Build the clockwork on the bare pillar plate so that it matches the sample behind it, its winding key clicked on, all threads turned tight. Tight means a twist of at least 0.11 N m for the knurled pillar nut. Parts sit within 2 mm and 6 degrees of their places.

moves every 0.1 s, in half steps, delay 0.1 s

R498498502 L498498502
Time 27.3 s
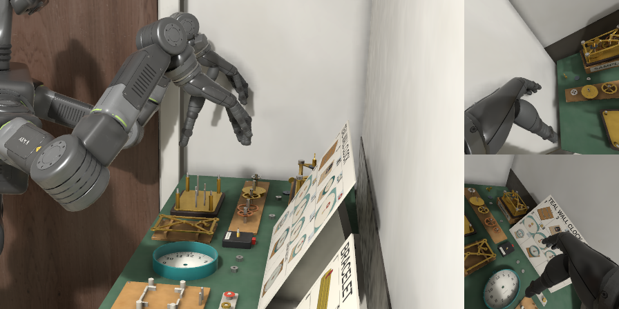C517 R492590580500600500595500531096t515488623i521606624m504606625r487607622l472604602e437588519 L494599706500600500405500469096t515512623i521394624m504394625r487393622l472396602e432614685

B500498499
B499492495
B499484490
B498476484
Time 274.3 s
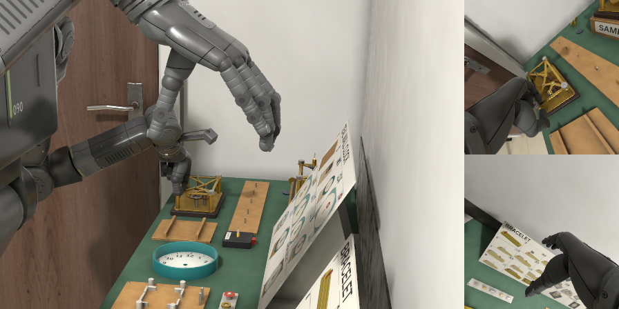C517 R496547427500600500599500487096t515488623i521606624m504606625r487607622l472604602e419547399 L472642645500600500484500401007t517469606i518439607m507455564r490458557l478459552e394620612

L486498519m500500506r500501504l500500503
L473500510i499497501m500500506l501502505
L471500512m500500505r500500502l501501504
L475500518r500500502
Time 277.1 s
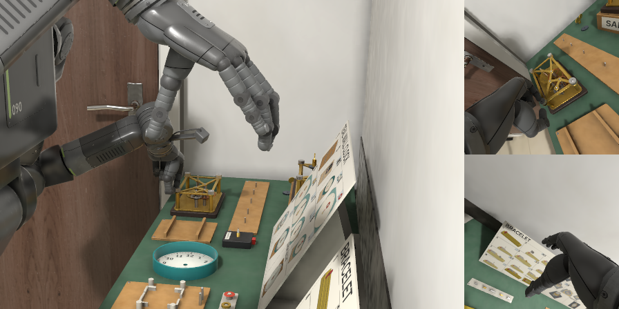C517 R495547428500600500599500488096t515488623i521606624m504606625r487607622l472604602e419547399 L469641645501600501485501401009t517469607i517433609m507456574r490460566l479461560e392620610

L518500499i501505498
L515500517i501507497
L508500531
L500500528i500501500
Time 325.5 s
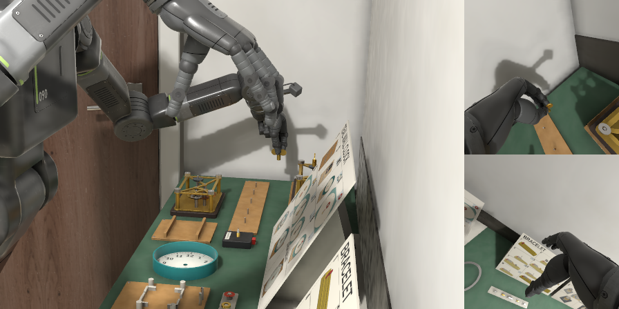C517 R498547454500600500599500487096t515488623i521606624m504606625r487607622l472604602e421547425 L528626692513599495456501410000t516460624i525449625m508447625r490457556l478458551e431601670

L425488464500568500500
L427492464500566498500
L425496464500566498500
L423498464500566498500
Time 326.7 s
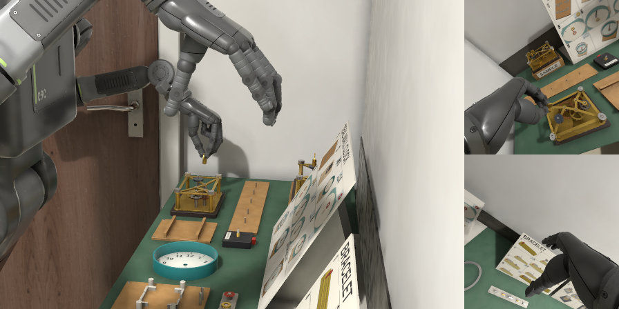C517 R498547454500600500599500487096t515488623i521606624m504606625r487607622l472604602e421547425 L482624669504599487401505513000t517460623i525448625m509447625r490457556l478458551e380590673

L494508496t502483493i496509496m497511494
Lt503484493m499510494
Lt503483493m499510495
hold
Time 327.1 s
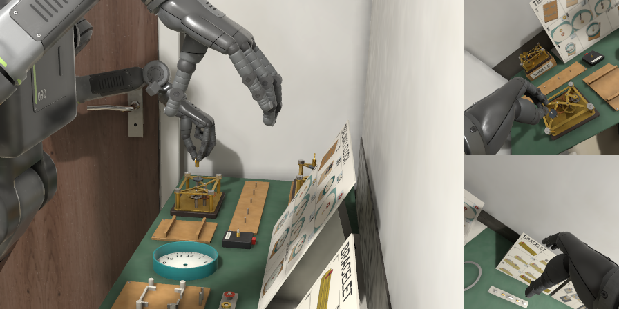C517 R498547454500600500599500487096t515488623i521606624m504606625r487607622l472604602e421547425 L480625669502599487401505517000t516460624i524448625m507448625r490457556l478458551e380590673

Lt503481492m498510494
Li497510496
Lt504480492
Lt504480491i497511495
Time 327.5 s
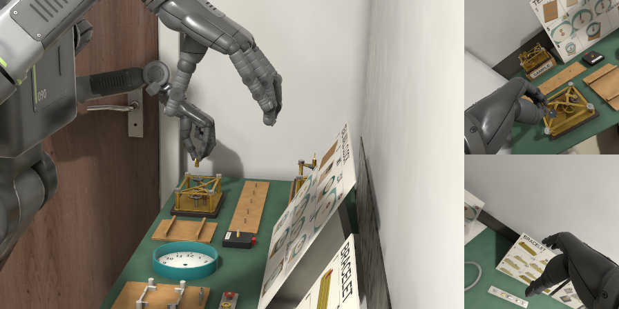C517 R498547454500600500599500487096t515488623i521606624m504606625r487607622l472604602e421547425 L480625669502599487401504517000t516460623i524448625m506448625r490457556l478458551e380590673

Lt504479491m499510494
Li496512495
Lm499511494
L504500498t504478490
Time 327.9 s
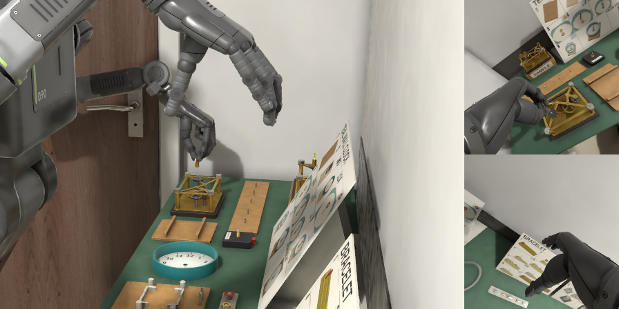C517 R498547454500600500599500487096t515488623i521606624m504606625r487607622l472604602e421547425 L480625669502599487401504516000t516460623i524448625m507448625r490457556l478458551e380590673

Lt503477490
Lt502480491i498511495
Lt501484494i499510496m496510495
hold
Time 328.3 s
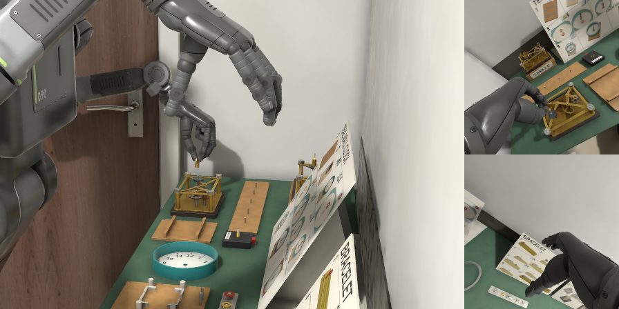C517 R498547454500600500599500487096t515488623i521606624m504606625r487607622l472604602e421547425 L481625668502599487401504516000t517460623i523448625m509448625r490457556l478458551e380590673

Lt501483493i498509496
Lt501482492m500508495
hold
Lt501481492i497510496
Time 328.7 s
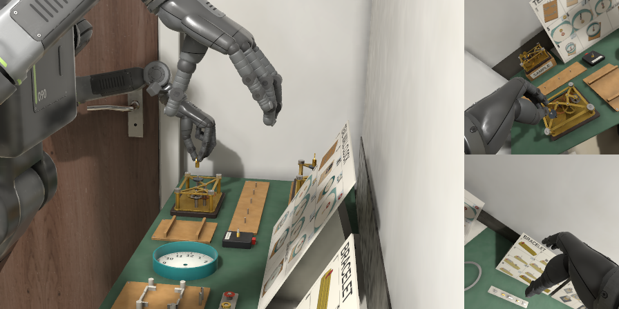C517 R498547454500600500599500487096t515488623i521606624m504606625r487607622l472604602e421547425 L481625668502599487401504516000t517461624i524448625m505449625r490457556l478458551e380590673

Lt501481492m499509495
Lt501480492
L502500500i497511495
L502504502498502498500t501479491
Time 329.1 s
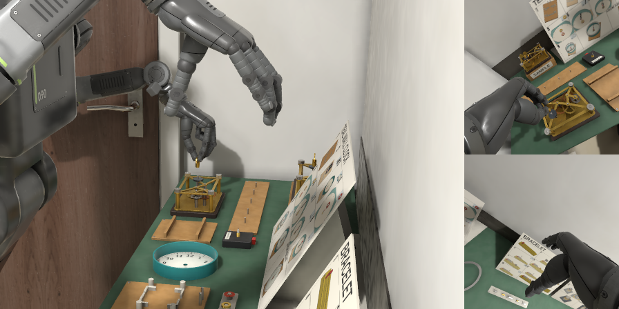C517 R498547454500600500599500487096t515488623i521606624m504606625r487607622l472604602e421547425 L481625668502599487401504516000t517460623i524448625m505448625r490457556l478458551e380590673

L504508504498506496500i497512495
L504514506498506496500m500510495
L504516504498506498500t501478490
L502520502
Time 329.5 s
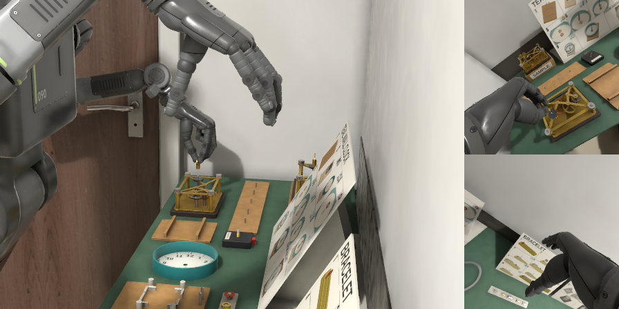C517 R498547454500600500599500487096t515488623i521606624m504606625r487607622l472604602e421547425 L481627669504599486402507519000t517460624i524448625m505449625r490457556l478458551e380591673

L502520500t501477489i497513494m500510494
L500520500m500511494
L502516500t500476489
L502514500
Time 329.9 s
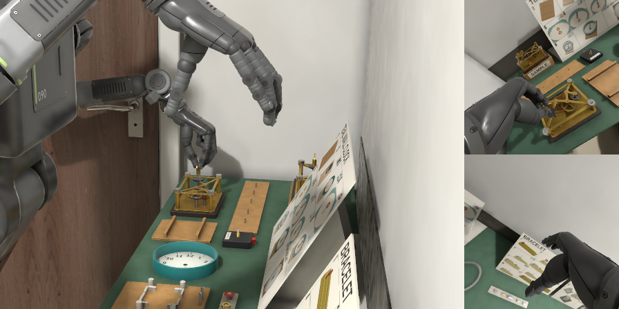C517 R498547454500600500599500487096t515488623i521606624m504606625r487607622l472604602e421547425 L481631669504599485402507521000t516460623i525449625m504449625r490457556l478458551e380592672

L502508500
hold
hold
L502504500t501472486i495514493m502512492
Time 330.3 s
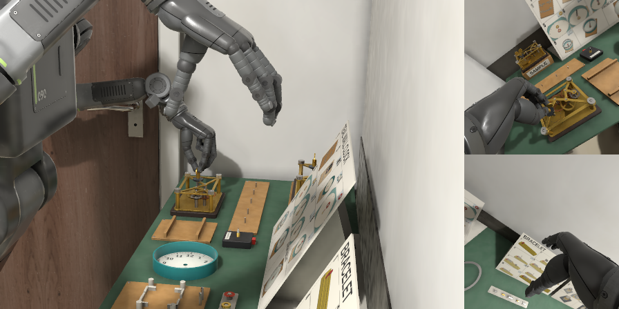C517 R498547454500600500599500487096t515488623i521606624m504606625r487607622l472604602e421547425 L481633669504599485402507521000t516460624i525449625m503449625r490457556l478458551e380592672

L502506500t501470485i495515493m501513492
L502506502t501470484i495516492m502513492
L502508502i497517492
L502512500500500500500m498512493
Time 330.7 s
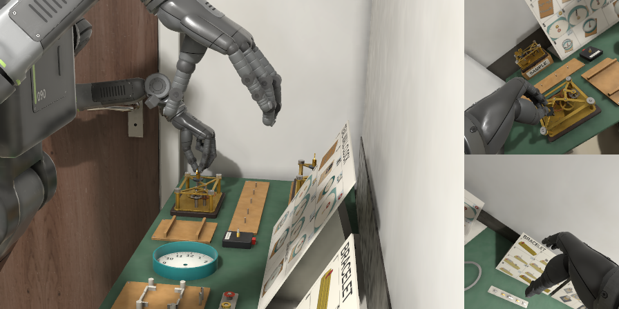C517 R498547453500600500599500487096t515488623i521606624m504606625r487607622l472604602e421547425 L481633669504599486402507521000t517460623i523448625m507449624r490457556l478458551e380592671

L502514500i493515493
L502514500
L502516500
hold
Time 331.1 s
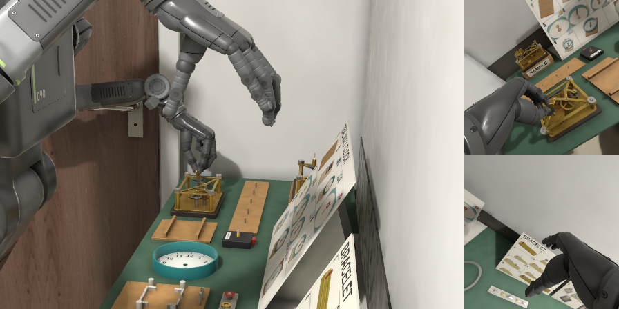C517 R498547453500600500599500487096t515488623i521606624m504606625r487607622l472604602e422547425 L481633670505599486402508520000t517460623i528450625m506449624r490457556l478458551e380593671

L502518500
hold
Lt502469484i492513493m499514492
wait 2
Li500516493
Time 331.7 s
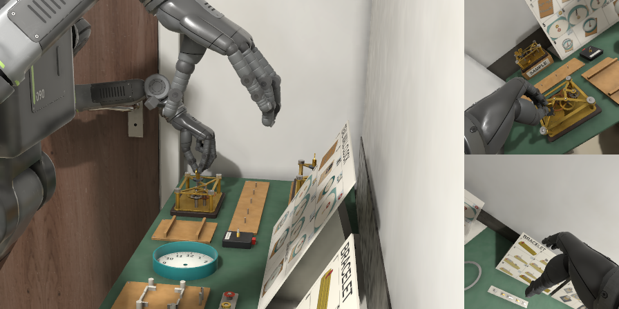C517 R497547453500600500599500487096t515488623i521606624m504606625r487607622l472604602e422547425 L481633669505599486402508521000t516460623i518449625m506449624r490457556l478458551e380593671

L502514502
L502510502
L502506500
L502502500
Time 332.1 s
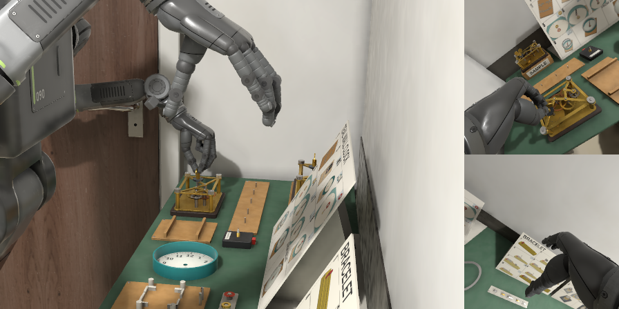C517 R498547453500600500599500487096t515488623i521606624m504606625r487607622l472604602e422547425 L481633669505599486402508521000t517460623i520449625m506449624r490457556l478458551e380593671

L502500500
L502498500
hold
L502496500
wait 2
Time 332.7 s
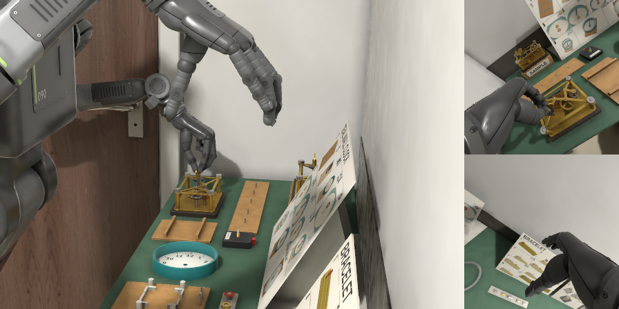C517 R498547454500600500599500487096t515488623i521606624m504606625r487607622l472604602e421547425 L481633669504599486402507521000t517460623i521449625m506449625r490457556l478458551e380592671

L504500500
L504502500
L502502500500494500500
L502502500500490500500
L502502500500486500500
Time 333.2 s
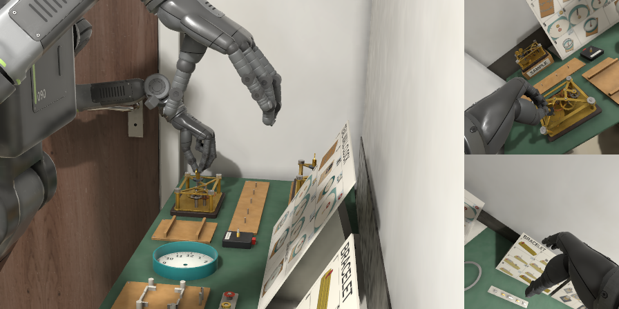C517 R498547454500600500599500487096t515488623i521606624m504606625r487607622l472604602e421547425 L481633669505599486402508518000t517460623i521449625m506448625r490457556l478458551e380593671

L502502500500488500500
L502502500500492500500
hold
hold
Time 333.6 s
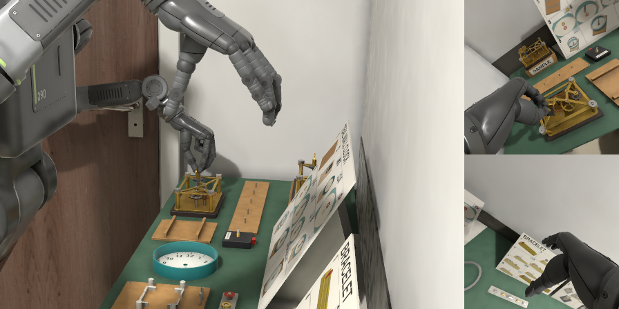C517 R498547454500600500599500487096t515488623i521606624m504606625r487607622l472604602e421547425 L481633669506599486401508513000t517460623i521449625m506448625r490457556l478458551e379594669

Lt502476489i499513493m499512493
L502500500500498502500t501492497i500504498m500504498
Lt500501500i500499500m499500500
L502496500t500501500i500499500m498499500
L502488500t500502500i500498500m499498500
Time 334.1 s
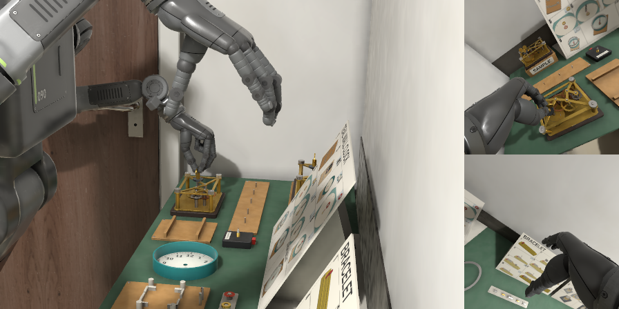C517 R498547454500600500599500487096t515488623i521606624m504606625r487607622l472604602e421547425 L481633669506599486401507512000t517462623i521448625m507447625r490457556l478458551e379594669

L502476500t500502500i500498500m500498500
L502460500t500505500i500493500m500493500r500501501l500501501
L502448498t499508501i501490501m500491500r500501502
L503436488t499506501i502491500m500492500r500502506l501502505
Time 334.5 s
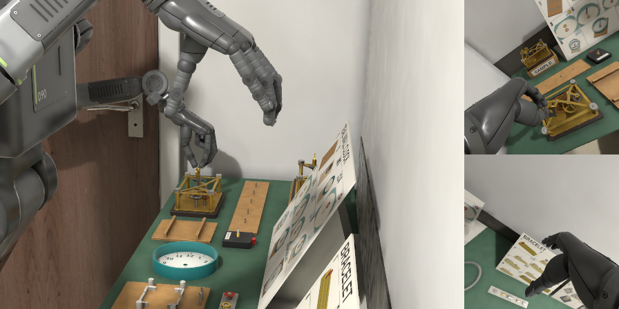C517 R498547454500600500599500487096t515488623i521606624m504606625r487607622l472604602e421547425 L481629670506599486401507512005t516464623i520445625m506444625r490457556l478459551e379593671

L506428476r500501504l501501504
L510430455i502498500r500502507
L513444437l501501503
L516464429r500501505e523492518
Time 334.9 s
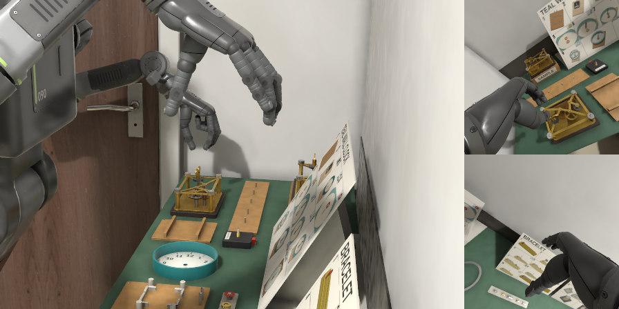C517 R498547454500600500599500487096t515488623i521606624m504606625r487607622l472604602e421547425 L482615664506599486401507512019t516470624i523436625m506436625r490460563l479460555e382589675

L515480431l500501503
L513492439
L510496451
L507498462l500499501
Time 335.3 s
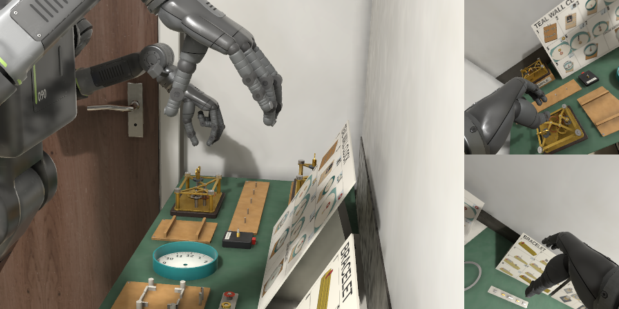C517 R498547454500600500599500487096t515488623i521606624m504606625r487607622l472604602e421547425 L484611651505599487401507512019t516470624i523436626m506436625r490460566l479462559e386589677

L506498474
L503500486
hold
L502500500
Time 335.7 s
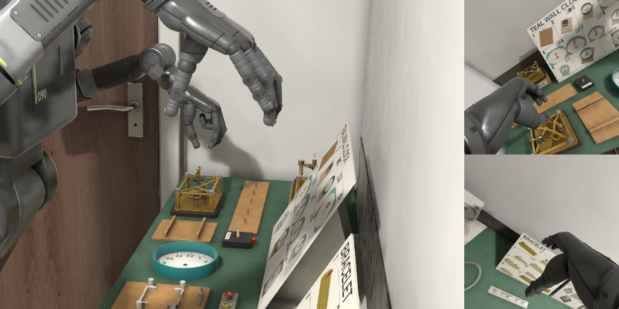C517 R498547454500600500599500487096t515488623i521606624m504606625r487607622l472604602e421547425 L485611646505599486401507512019t516470624i523436626m506436625r490460566l478461559e388589678

hold
hold
hold
hold
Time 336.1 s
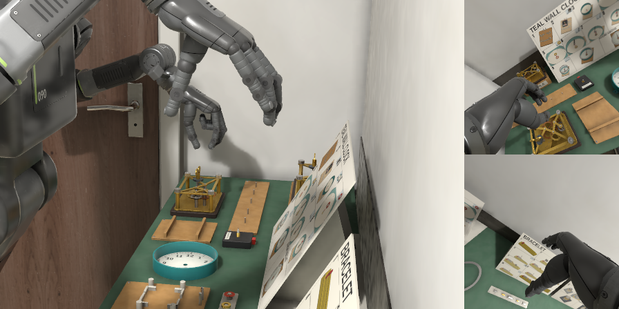C517 R498547454500600500599500487096t515488623i521606624m504606625r487607622l472604602e421547425 L485611646505599486401507512019t516470624i523436626m506436625r490460566l479461559e388589678

hold
hold
hold
hold
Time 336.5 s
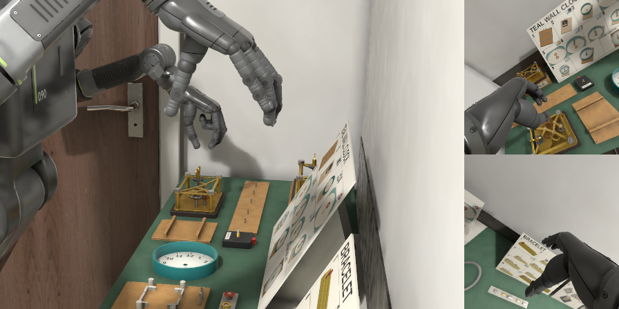C517 R498547454500600500599500487096t515488623i521606624m504606625r487607622l472604602e421547425 L485611646505599486401507512019t516470624i523436626m506436625r490460566l479461559e388589678

done
